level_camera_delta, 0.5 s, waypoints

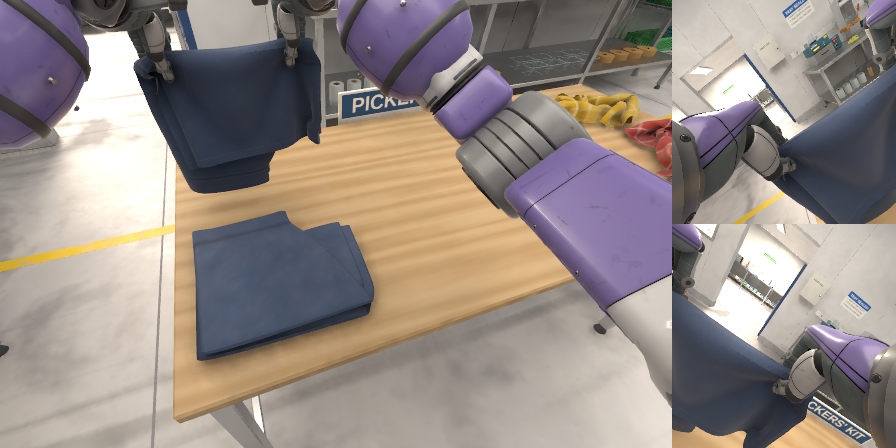R -83 175 589, -14 93 35, -35 -38 86, 3, tips 15 29 124, 21 47 125, 5 47 126, -12 48 122. L -265 175 529, -9 93 37, 23 38 -90, 5, tips 15 -27 124, 21 -47 124, 3 -47 125, -13 -47 122. Base. Head -19 45. Camera 1292, 0 71 71, 100 0 0

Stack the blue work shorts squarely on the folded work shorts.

R543642371523500509497t505541481i497477487m500488493r500500500 L543642370524500506495t505461483i497523488m503511493r500501500 B500500500
